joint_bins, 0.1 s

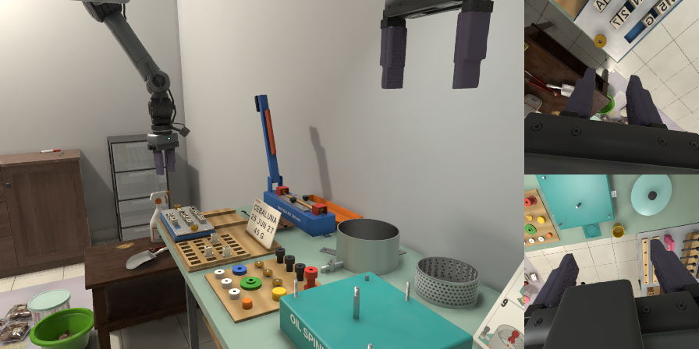R joints -27 118 4 127 -55 5 137, 340 -412 460, 0 0 -100, 0 -100 0, 94. L joints 17 84 -77 97 -30 -12 -142, 207 530 184, 0 0 -100, -84 -54 0, 40. Torso joints 733. Base. Camera -26 -740 455, 41 88 -23, 90 -43 -2

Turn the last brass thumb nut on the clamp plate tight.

done
